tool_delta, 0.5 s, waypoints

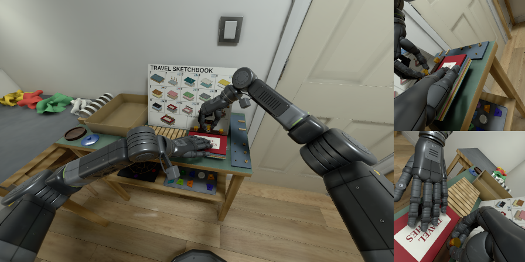R 46 368 424, -4 100 1, -100 -5 1, 11, tips 15 33 125, 24 59 125, 7 58 125, -11 43 56, -22 41 51. L -30 426 284, 9 99 8, -78 12 -62, 30, tips 56 -104 75, 27 -143 96, 4 -153 102, -18 -145 98, -40 -123 85. Base. Head 4 33. Camera 1258, -1 68 73, 100 1 0

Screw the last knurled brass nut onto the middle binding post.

R500500509500500500489t501514496i499493498m499495498r501499500l501500501 L500504509493501500485t500500500i500500500m501521518r500501501l500501501 B500500500
